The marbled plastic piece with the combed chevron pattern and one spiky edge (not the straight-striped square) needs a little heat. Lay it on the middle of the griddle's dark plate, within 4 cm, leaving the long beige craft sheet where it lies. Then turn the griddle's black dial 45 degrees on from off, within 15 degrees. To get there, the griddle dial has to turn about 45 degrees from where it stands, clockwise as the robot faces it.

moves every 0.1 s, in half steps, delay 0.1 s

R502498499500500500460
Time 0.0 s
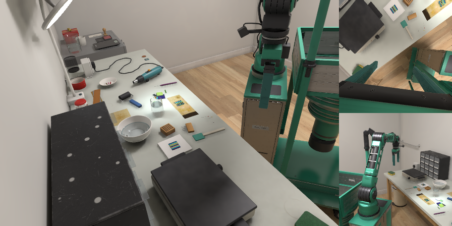C535 R568604414500600500536500593128e607518506

R493504511500502500460
R481512528500508500460
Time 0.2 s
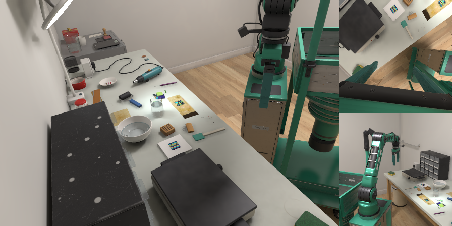C535 R568604414500600500536500593128e607518507

R465520551500514500500
R455526565500516500463
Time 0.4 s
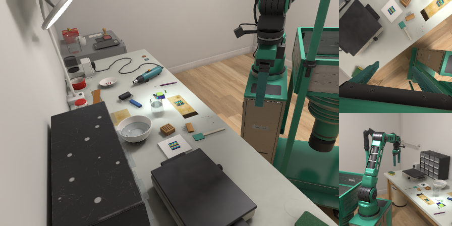C535 R564606419500600500541500591088e606516510

R449530576500518500500
R445532581500522500500
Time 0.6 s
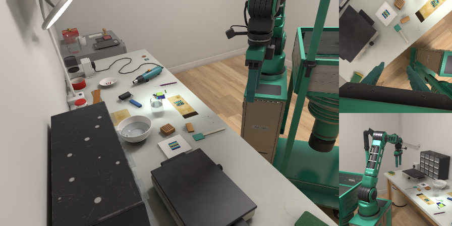C535 R560609425500600499545500589080e605515513

R445532583502522500500
R443532583502520500500
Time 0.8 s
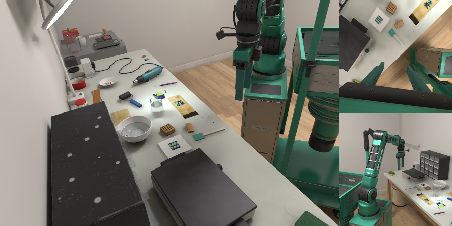C535 R554612434500600499552500585080e603513518

R443534583500520500500
R445534583500522500500
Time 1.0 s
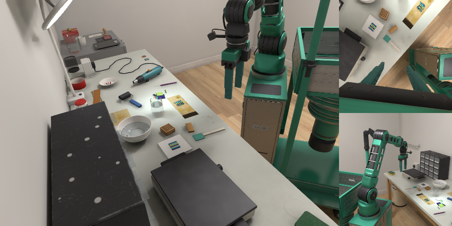C535 R548616443500600500558500582080e601512523

R442532587500522500500
R443532583502520500500
